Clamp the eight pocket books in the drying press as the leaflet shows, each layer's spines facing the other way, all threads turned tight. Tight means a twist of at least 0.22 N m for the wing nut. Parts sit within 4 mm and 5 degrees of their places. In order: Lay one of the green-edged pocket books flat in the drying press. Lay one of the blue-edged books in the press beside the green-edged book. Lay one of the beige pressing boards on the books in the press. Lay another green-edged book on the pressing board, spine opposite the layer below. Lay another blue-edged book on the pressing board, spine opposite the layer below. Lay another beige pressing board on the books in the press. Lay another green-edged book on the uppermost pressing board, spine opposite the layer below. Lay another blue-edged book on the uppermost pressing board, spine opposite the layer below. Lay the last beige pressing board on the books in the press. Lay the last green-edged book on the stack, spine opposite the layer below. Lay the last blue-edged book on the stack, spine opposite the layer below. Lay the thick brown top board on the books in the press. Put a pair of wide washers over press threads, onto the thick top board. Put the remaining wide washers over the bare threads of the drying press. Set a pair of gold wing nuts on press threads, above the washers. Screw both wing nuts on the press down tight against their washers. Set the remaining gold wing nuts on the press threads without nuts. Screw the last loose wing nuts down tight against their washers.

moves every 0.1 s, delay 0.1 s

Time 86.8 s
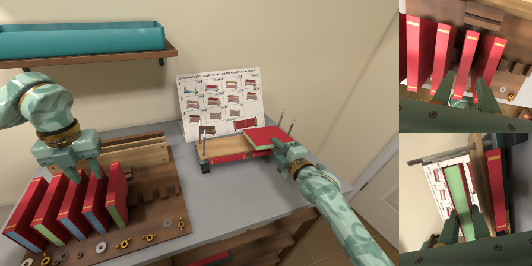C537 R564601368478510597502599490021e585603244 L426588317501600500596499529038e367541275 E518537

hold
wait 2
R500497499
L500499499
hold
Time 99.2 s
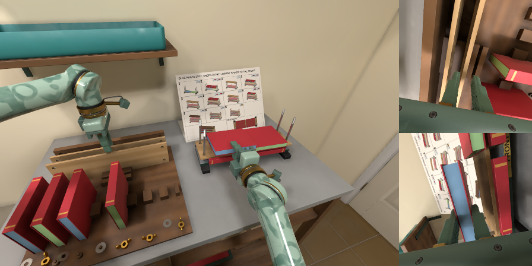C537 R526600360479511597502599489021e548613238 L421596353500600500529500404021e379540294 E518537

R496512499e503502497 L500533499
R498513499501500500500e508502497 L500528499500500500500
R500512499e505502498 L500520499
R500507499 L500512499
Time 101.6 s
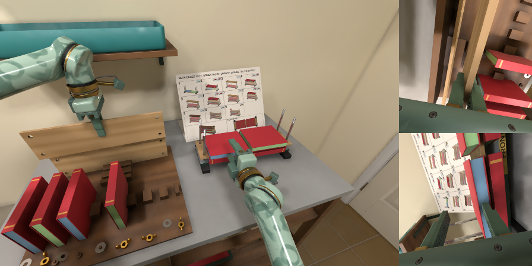C537 R524601360478510597502600491057e549613238 L421579353500600499530499405008e380534294 E518537

L500499499500500500500
hold
hold
R500499501 L506494493497499498500
R500499502 L514488485494497495500
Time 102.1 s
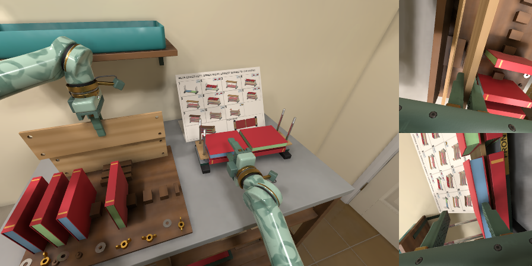C537 R524601361479510597502600491056e549613239 L421579353500600499530499405008e380534294 E518537

L528481474489495491500
R500499499 L541475465484493487500
R501496493500499500500 L551474461480491485500
R503492487500498500500 L556476460478490484500
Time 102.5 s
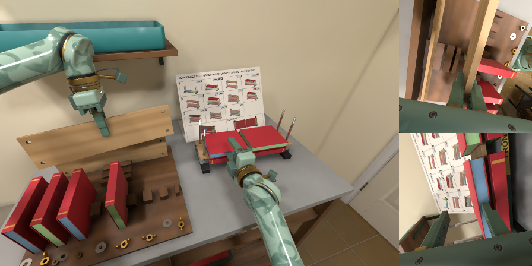C537 R524601361479510597502600491056e549613239 L432572343513598484535481408008e381533296 E518537

R506483480501493501500e527503491 L560478463477490482500
R507473474501487502500e549499493 L561479467477490482500
R507465469502480501500e572490499 L563480472476490481500
R507462467503476501500e586477503 L564481477476489481500
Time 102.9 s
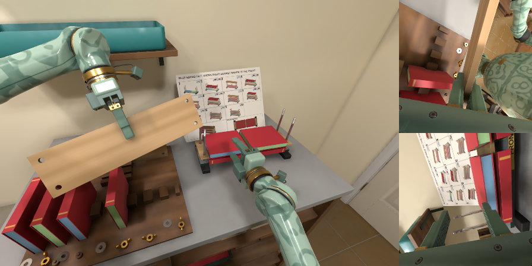C537 R526592352466508594502600492056e568613236 L461562326544578456538440430008e387538302 E518537

R507462464503476502500 L563484483476489481500
R506462460502476502500 L562486489476489481500
R506464457502477501500 L560490495476489481500e520524513
R508465456502479501500e562449490 L558495502477489482500
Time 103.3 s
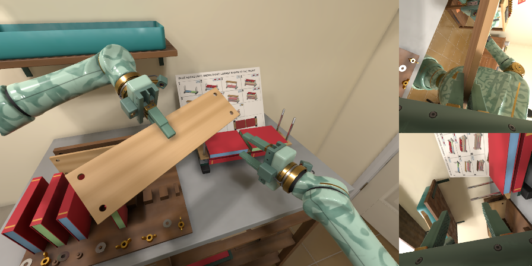C537 R528578338439504579502600496056e594602236 L484556320566549443527414457008e393545307 E518537

R508467456502480502500e545459485 L555503508477489482500
R505470458502481502500 L549509513479489483500
R497476471502485501500 L536511513484491488500
R489483485502490501500 L523510510490494492500
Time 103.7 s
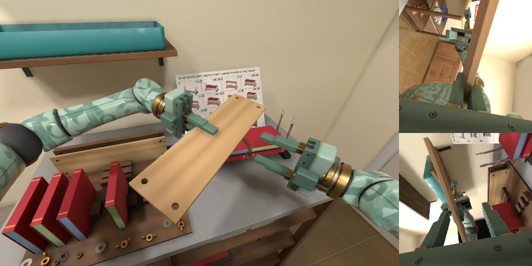C537 R532565320420501560501600499056e614585230 L508557323582511444507401491008e404558311 E518537

R481490499 L510506505
R478496508500498500500 L503502501
R482499509
R489500506
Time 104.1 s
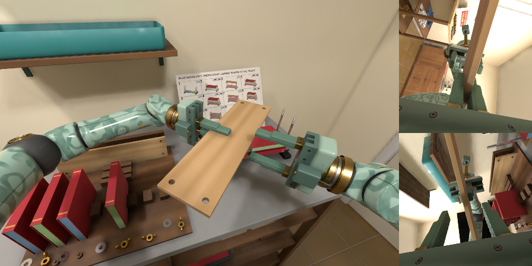C537 R524560319415500552500600500056e611585237 L514560326585501448500400499008e408563312 E518537

R495499502
hold
hold
R500500500 L500499500499500499500
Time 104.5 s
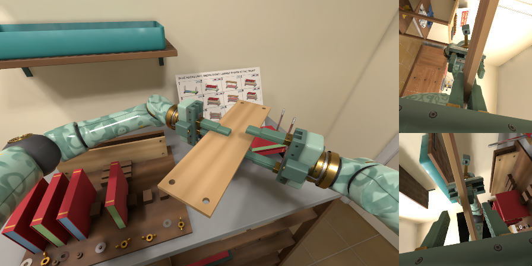C537 R522560321415500552500600500056e610585238 L514560326585501448501400499008e408563312 E518537

hold
hold
hold
hold
R499500500500500500460
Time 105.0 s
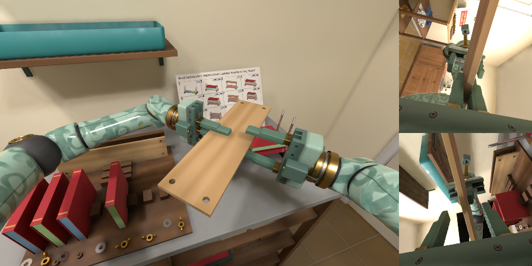C537 R522560321415500552500600500056e610585239 L514560326585500448500400500008e408564312 E518537

R498501500500500500460
R498501500501500500460
R499500500501500500484
hold
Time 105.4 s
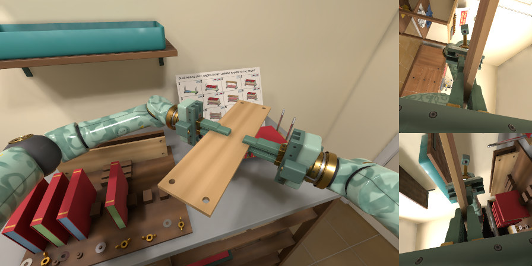C537 R521561321415500552500600500007e610585239 L514560326585500448500400500008e408564312 E518537

R500499499500500500500
hold
hold
L500500499500500500527
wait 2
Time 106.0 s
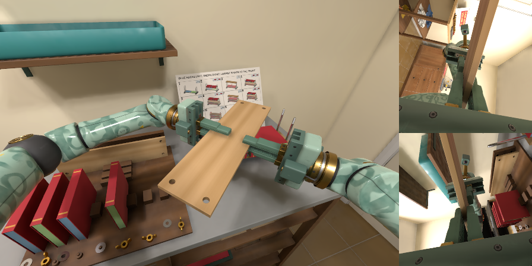C537 R521561321415500552500600500007e610585239 L514560326585500448500400500035e408564312 E518537

hold
L498499500
L492499504
L483500509500500501500
R499499500 L473503515501499504500
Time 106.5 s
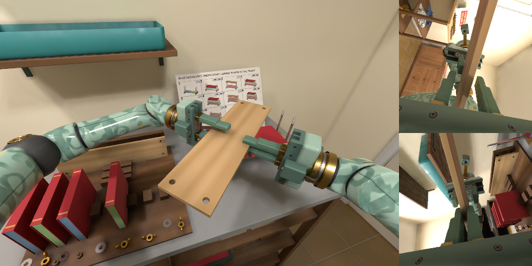C537 R521561321415500552500600500007e610585239 L511560327585500448500400500035e406563311 E518537

L467508518501497508500
R500499501 L469516515502493516500
R501500504500502500500 L475524508503491523500
R504503515500506500500 L476528504504490527500
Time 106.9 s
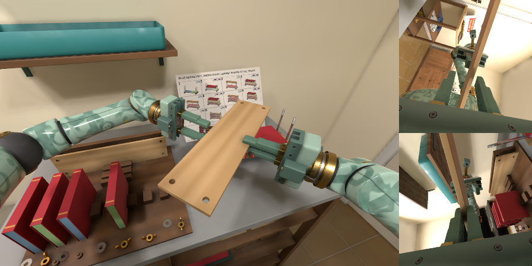C537 R521561321415500552500600500007e610585239 L500564333587512453513401499035e400559309 E518537

R507507527500510501500 L474529504504489528500
R509511537501514501500 L469528504504488529500
R512513543501517500500 L464527503504489529500
R514513543500518500500 L460524502504489529500
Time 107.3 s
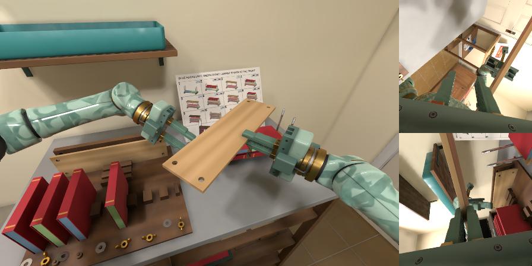C537 R525565335425500566500600500007e605588243 L487578336579554471556417500035e388548302 E518537

R516513543500518501500 L456521501504489529500
R517513542500519501500 L451518500504489530500
R518513540500519500500 L448514498503489530500
R519513537500519500500 L446509496503489529500
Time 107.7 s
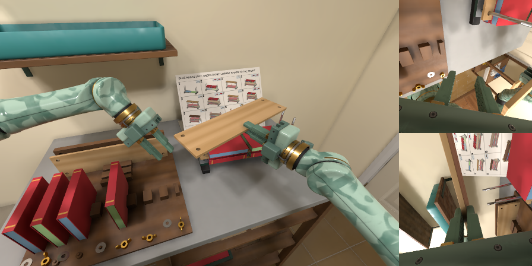C537 R531570351442500581500600500007e595595246 L470586336558580485582443507035e383543298 E518537

R520513535500518501500 L444505495504489529500
R519513531500518501500e454516507 L445501493504489529500
R518513527500517500500e454513507 L449497491503490527500
R514510520500513500500e464508505 L460495492501493521500
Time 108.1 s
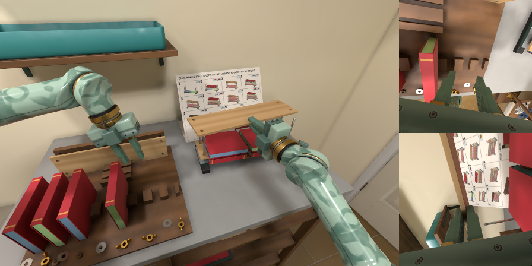C537 R539576366465500594500600500007e577602250 L446589335522598498595479521035e377539292 E518537

R508505512501508500500 L475496494500496513500
R504503505 L489497496500498507500
hold
hold
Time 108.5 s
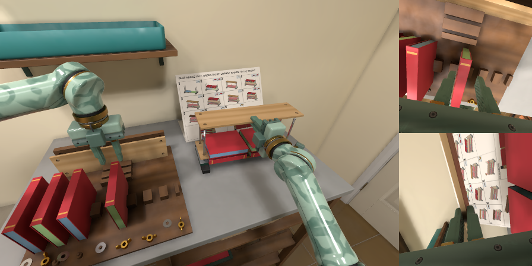C537 R543579373478500598500600500007e567604252 L434587333500600500596500530035e376537289 E518537

R500498499
L500501499
R500500499 L500507499
R499501499500501500500 L501515498500501500500
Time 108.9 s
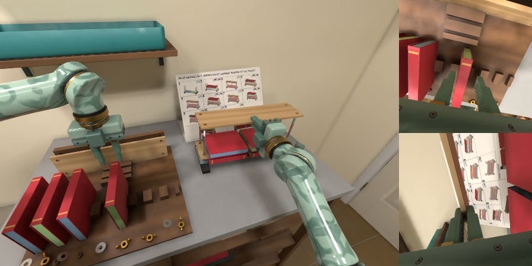C537 R543579372478500598500600500007e567604252 L434588332500600500596500529035e376538290 E518537

R499503499 L501524498
R499502499 L500529498500501500500
R500502499 L500530498500501500500e502504502
L500525499
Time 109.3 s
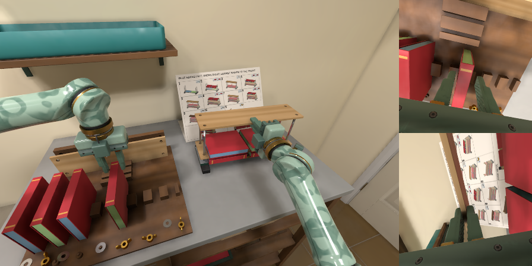C537 R543580372479500598500600500007e566605251 L435597332500600500596500528035e376540290 E518537

L500517499
L499511499
L500505499
hold
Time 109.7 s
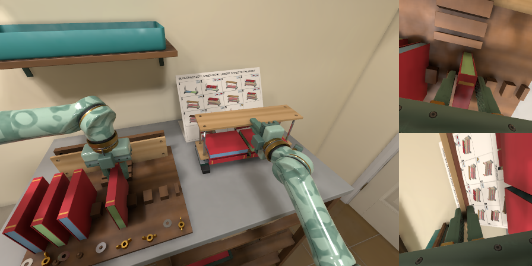C537 R543581372479500598500600500007e566605251 L435606332500600500596500528035e376542290 E518537

hold
hold
R500499500 L500499500500500500465
R500500500501500499500
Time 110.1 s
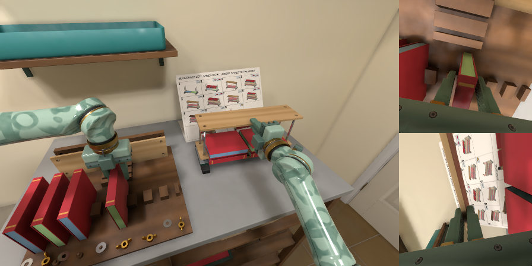C537 R543581372479500598500600500007e566605251 L435607332500600500596500528035e376542290 E518537

R500501499
hold
R500500499
R500502500
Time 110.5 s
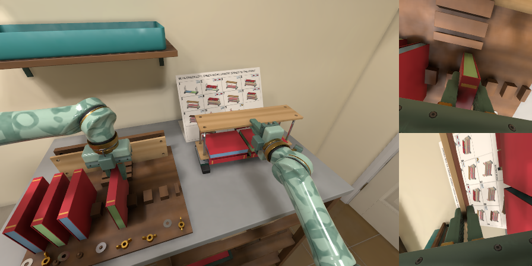C537 R543582372479500598501600500007e566605251 L435607332499600500596501528022e376542290 E518537

R500504500
R500505499
R500505499
R500505499
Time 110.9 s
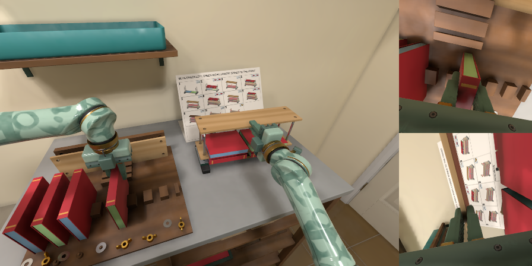C537 R543584373479500598501600500007e566605251 L435607332499600500596501528022e376542291 E518537

R500503499
hold
hold
R501503499500499500500 L500490499
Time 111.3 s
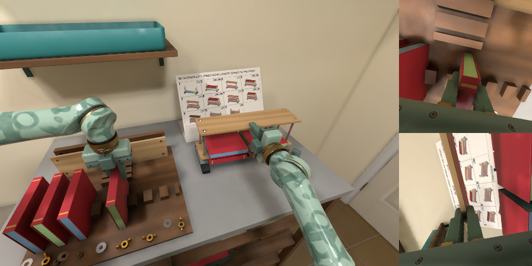C537 R543585373479500598501600500007e566605250 L435607332499600500596501528022e376542291 E518537

R501508500499499500500 L500479500
R501515500498500499500 L501461500
R500522499497500499500 L501445500
R499525499497500499500 L501438499
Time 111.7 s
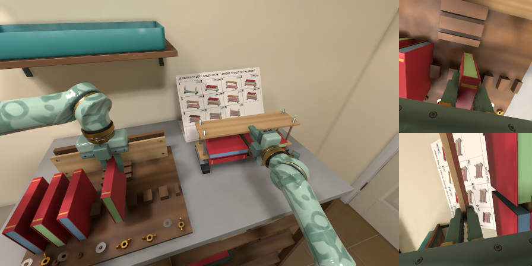C537 R543592373478504598502600497007e568606249 L435592332500600500596500527022e376538290 E518537

R500524499496500500500 L501441499
R500518500497500500500 L501456499
R500512500 L500471500
R500504499 L500485500
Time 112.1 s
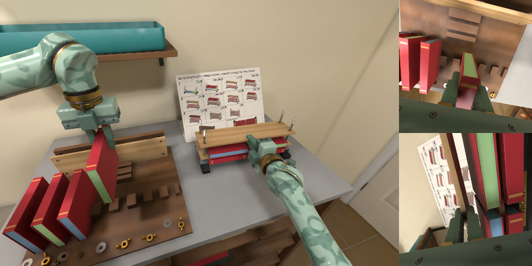C537 R543600373478508597503600493007e567606249 L435574332500600500596500528022e377533290 E518537

hold
R500499499500499500500
hold
hold
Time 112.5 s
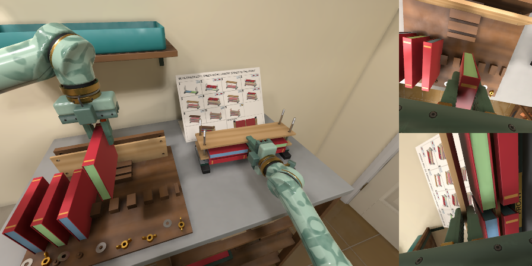C537 R543601373478508597503600492007e568606249 L435571332499600500596501528022e377532291 E518537

R499498500500500500510
R499498500500500500506
hold
hold
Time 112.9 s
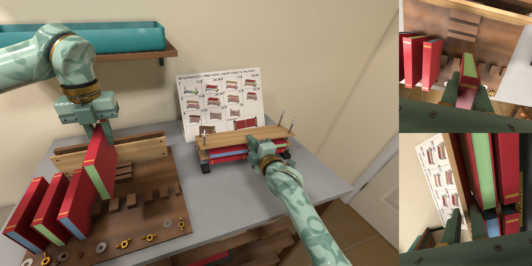C537 R543601373478509597503600492013e568606249 L435572332499600500596501528022e377532291 E518537

R501498499
R501498496
R502498492
R503497485e500509487
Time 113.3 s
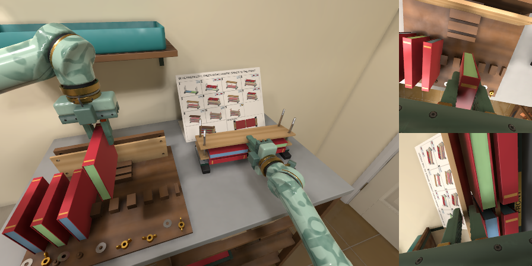C538 R543601372478509597503600492014e568606248 L435572332499600500596501528022e377532291 E518537

R505497480e501512483
R505497478 Le500498499
R505498479
R504499484
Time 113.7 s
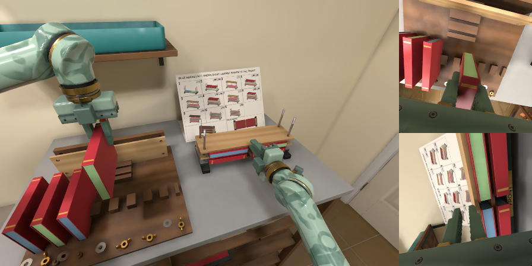C537 R545600364478509597503600492013e569610242 L435571332499600500596500528022e377532291 E518537

R503500490
R501499495 L500499499
hold
hold
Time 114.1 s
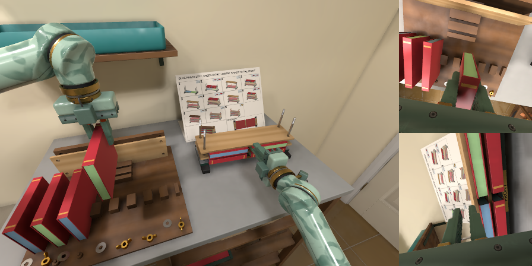C537 R546600360478509597503600492013e570612237 L435571332499600500596501528022e377532291 E518537

hold
R502494495500500500540 L510499503501498498500
R503486488498500501540 L522499507502495497500
R506474479493501502528 L539498512505490495500
R508463473488501503500 L554497517508486493500
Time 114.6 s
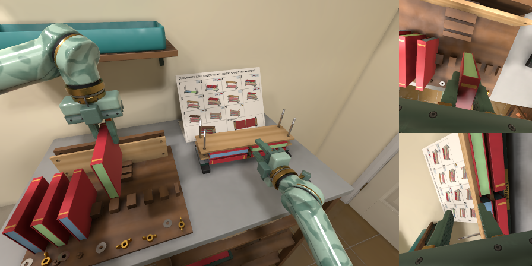C537 R546597358478510597503600491054e571612236 L439572334502600502595498531022e379531293 E518537

R509456471484501504500 L564497518509483491500
R508453470481501504500e505487526 L569496518509482490500e537497530
R507452468480501504500e504481535 L570494516510482489500
R505451467480500504500 L570492513511481489500
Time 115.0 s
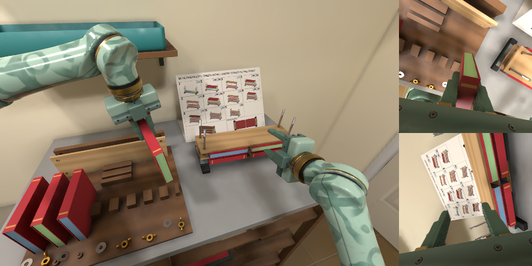C537 R550577344479533592496594466055e573608244 L468570342513598518582480554022e397530308 E518537

R503452466481500505500 L570491508512480489500
R503452464481501504500 L570489505512479488500
R502452464482501503500e546439537 L569486500512478487500
R501453465484500502500e570421522 L568484494513477487500
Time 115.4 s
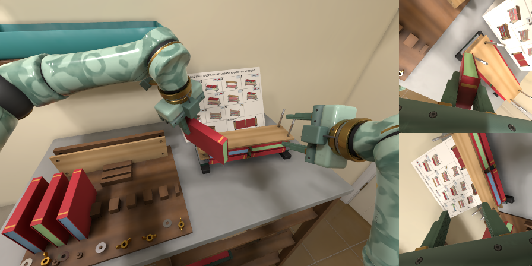C537 R551556329477554581489581442055e583589261 L498567346519590539557457570022e419529317 E518537

R498466474485500503500 L563483487514477487500
R493480485488501503500 L555482482513478487500
R486499503492500502500 L538485484510483489500
R482514517 L523490488506489493500
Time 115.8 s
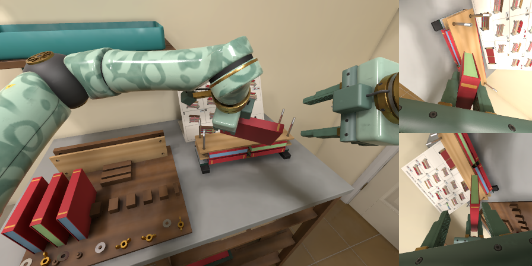C537 R550545321476567571486570430055e598568264 L520561342518579559526438574022e438525319 E518537

R483521524e469525509 L510494494503495496500
R488520522e469526506 L503497498
R492515515e477519503
R496510509
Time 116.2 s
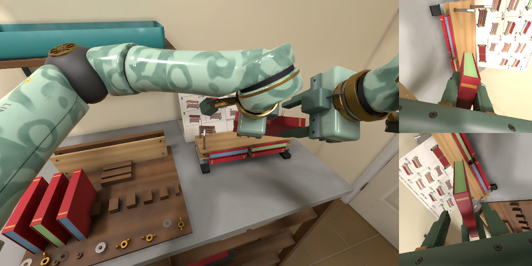C538 R544552329475569568486567427055e588575268 L527559338516574565514433573022e447523318 E518537

R498505504
hold
hold
R500499499 L500498499501500499500
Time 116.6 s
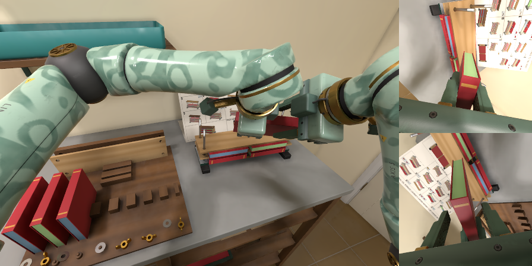C537 R543555332475569568485567427055e584578268 L527559338517574565515433573022e447523318 E518537

hold
hold
R500500499500500500460
R500500498500500500460
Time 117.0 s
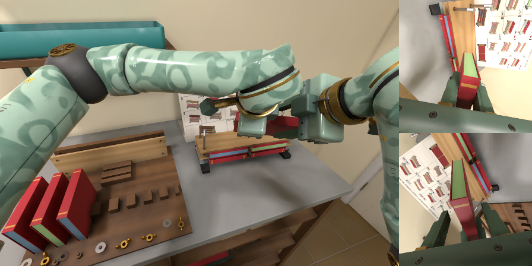C537 R543555332475569568486567427055e584578268 L527559338517574565514433572022e447523318 E518537

R500500498500500500460
R500499499
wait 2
L499500499500500500516
hold
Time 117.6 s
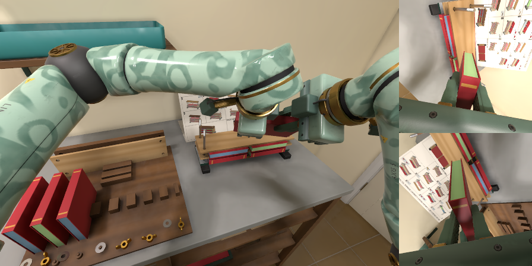C537 R543555331475569568486567427021e585578268 L527559339517574565514433573022e447523318 E518537

hold
hold
L496497498
L487494497
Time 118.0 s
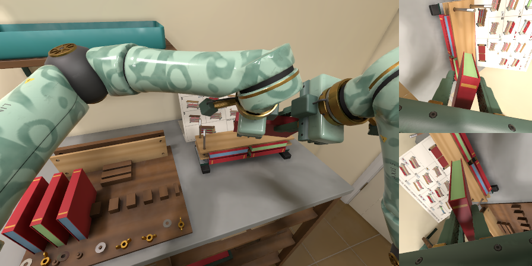C537 R543555332475569568486567427021e585578268 L527559338517574565514433573038e447523318 E518537

R500500502502500500500 L473492497499502501500
R501504506503499500500 L458493500497505503500
R503510515506497501500 L448502506494510506500
R508517525511495501500 L444516513491516509500
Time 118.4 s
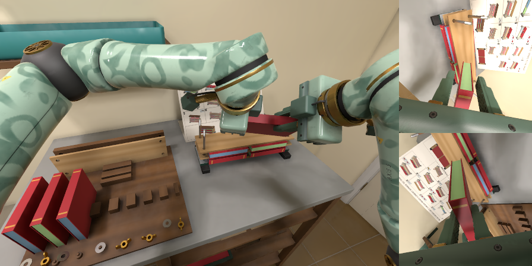C537 R543556333475568569486568428021e583580267 L516556338518575563518434573038e435522318 E518537

R512524532514494500500 L442525516489519510500
R515526535516493500500 L440528513489520511500
R517526534517493500500 L438526506489520511500
R518526531517493500500 L436524500489519510500
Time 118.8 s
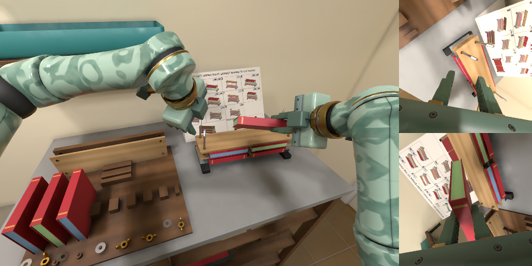C538 R548566346467555577492580440021e575594261 L491566344521586547546449573038e408531314 E518537

R519527528517493500500e498516483 L435521495489518510500
R520527526517492500500e498512487 L434520491490518510500
R522526524517492501500 L433518487491517509500
R524525520517493501500 L433516483491516509500
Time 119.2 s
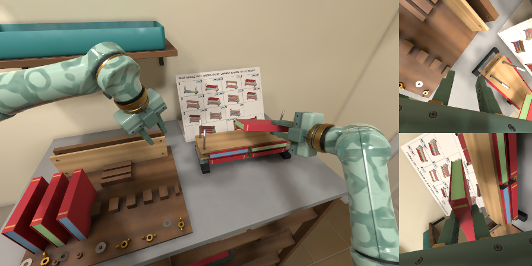C537 R556578359457535583499592461021e575600254 L463576343518594528572468562038e387536301 E518537

R525525517517493500500 L433515479490516509500
R524524514516493500500 L434514477491516509500
R522520510514495501500 L434513475491515509500
R516513506510497501500 L437511474492514509500
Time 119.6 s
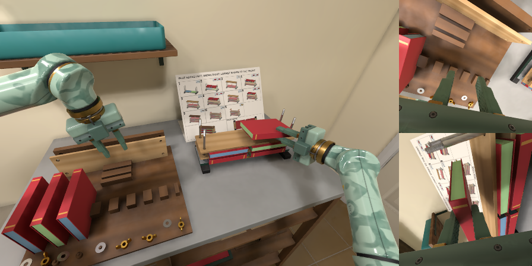C537 R567591368445512583502599486021e576599255 L431583334509599510589487543038e369540280 E518537

R508506502506498500500 L449508477493512507500
L464505483495508505500
R501499500 L480502491497504504500
L492501496
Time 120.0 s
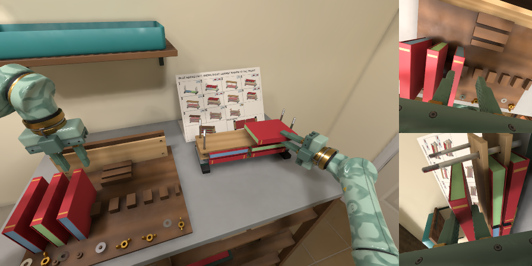C537 R570594369443507582502600493021e576598256 L412587326502600501595497530038e365542270 E518537

hold
hold
hold
R501501499 L500506500
